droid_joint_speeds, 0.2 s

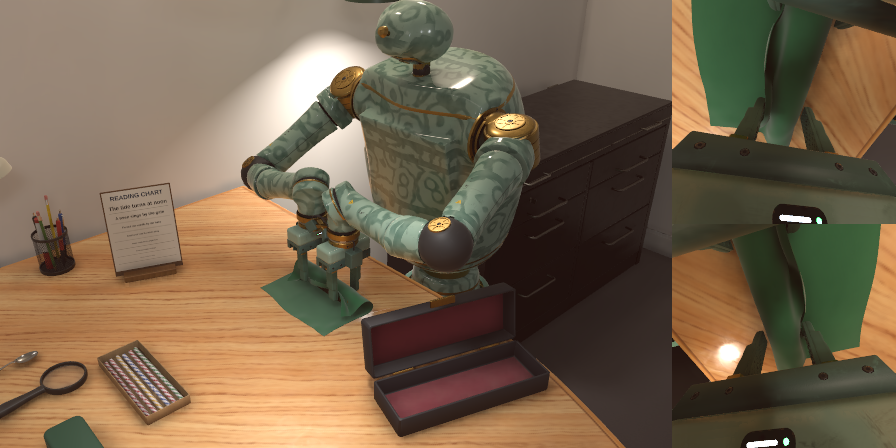R joints 65 22 -73 119 110 -137 48, 383 -56 782, 0 0 -100, 100 0 0, 49. L joints 89 23 -97 119 104 -103 39, 383 50 784, 1 -1 -100, -100 0 -1, 49. Torso joints 223. Base. Camera 1132 997 1584, -54 -70 -47, -78 62 -3

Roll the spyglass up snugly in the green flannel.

[-0.09, 0.01, 0.04, -0.02, -0.10, 0.03, -0.09, 0.55, -0.05, 0.00, -0.02, -0.02, -0.06, 0.02, -0.02, 0.56, 0.000, 0.000, 0.000, 0.00]
